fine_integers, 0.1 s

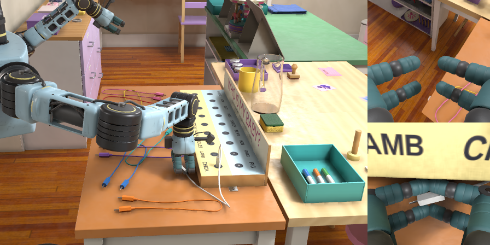R 482 -294 -8, 1 0 -100, -34 -94 0, 0, tips 19 -5 109, 19 6 109, -19 6 109, -19 -6 109. L 592 480 237, 75 15 -64, 20 -98 0, 18, tips 19 17 109, 19 -17 109, -19 -17 109, -19 17 109. Base. Camera -73 -1308 696, 44 80 -42, 88 -47 2
48228,-29405,-768,30934,-5373,109,0,1858,-538,10896,1857,595,10919,-1857,598,10873,-1857,-586,10869,59201,48034,23733,-27600,-2773,-12868,1830,1857,1739,10913,1857,-1711,10905,-1857,-1712,10905,-1857,1711,10906,0,0,0

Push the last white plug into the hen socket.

45480,-28855,-805,31211,-3817,-18,0,1858,-88,10596,1857,-154,10368,-1857,-54,10420,-1857,66,10416,59186,48034,23742,-27606,-2782,-12863,1831,1857,1718,10906,1857,-1736,10919,-1857,-1737,10919,-1857,1736,10920,-2,1,3
